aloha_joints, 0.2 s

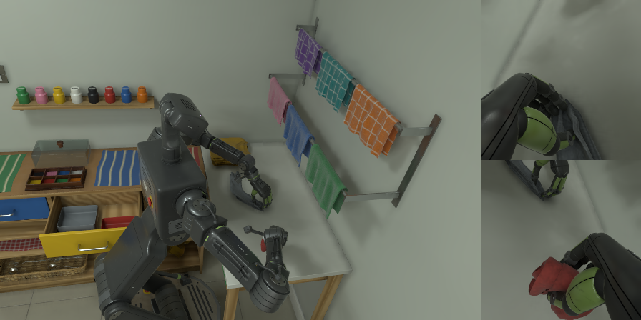R joints 81 76 -108 131 54 -31 23, 368 -205 245, 6 6 -100, 70 71 8, 14, tips 14 26 125, 22 54 126, 4 56 126, -13 49 122, -28 50 109. L joints 58 40 -79 99 65 -47 -1, 471 72 186, 0 0 -100, -52 86 0, 29, tips 15 -25 125, 21 -69 126, 4 -69 125, -13 -69 122, -28 -72 109. Torso joints 426. Base. Camera -252 -944 1383, 40 69 -60, 90 -43 10
[1.017, 0.695, -1.380, 1.730, 1.135, -0.821, -0.013, 0.30, 0.015, -0.025, 0.125, 0.021, -0.069, 0.126, 0.004, -0.069, 0.125, -0.013, -0.069, 0.122, -0.028, -0.072, 0.109, 1.417, 1.335, -1.890, 2.283, 0.939, -0.548, 0.406, 0.15, 0.014, 0.026, 0.125, 0.022, 0.054, 0.126, 0.004, 0.056, 0.126, -0.013, 0.049, 0.122, -0.028, 0.050, 0.109, 0.426, 0.000, 0.000, 0.000]

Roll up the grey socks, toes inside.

[1.012, 0.693, -1.381, 1.722, 1.135, -0.816, -0.018, 0.30, 0.015, -0.024, 0.124, 0.021, -0.069, 0.126, 0.004, -0.069, 0.125, -0.013, -0.069, 0.122, -0.028, -0.071, 0.110, 1.418, 1.334, -1.890, 2.281, 0.940, -0.549, 0.406, 0.00, 0.015, 0.030, 0.124, 0.021, 0.052, 0.125, 0.004, 0.054, 0.125, -0.012, 0.048, 0.121, -0.028, 0.050, 0.109, 0.426, 0.000, 0.000, 0.000]
